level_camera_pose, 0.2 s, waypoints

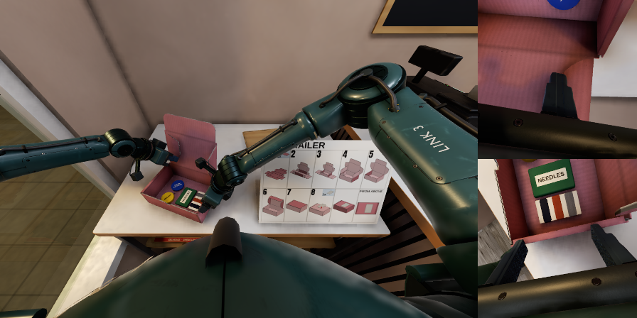R -104 493 282, -42 89 16, 35 0 94, 88. L -250 448 426, 32 81 49, -85 1 53, 0. Base. Head -4 47. Camera 577, 0 73 69, 100 0 0
R474623320458589516535500594088 L437612356532581549415501553000 B500500500 E500500

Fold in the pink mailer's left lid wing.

R474627321460590515535501594088 L437612357533581549416501554000
